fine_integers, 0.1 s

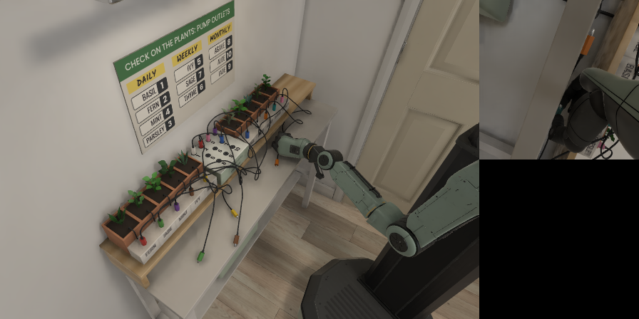R 31 -640 11, -52 -78 -34, 83 -56 0, 4, tips 23 39 129, 24 72 131, 8 52 90, -13 48 80. Base. Camera 733 48 884, -39 -57 -72, -83 56 0
3109,-64004,1100,19431,10327,-13663,377,2268,3946,12891,2401,7243,13130,804,5223,8984,-1344,4816,7990,0,0,0

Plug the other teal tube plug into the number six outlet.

2981,-63927,824,19444,10378,-13683,70,2268,4247,12890,2396,7191,13110,802,5203,8992,-1346,4815,7999,-4,2,-4
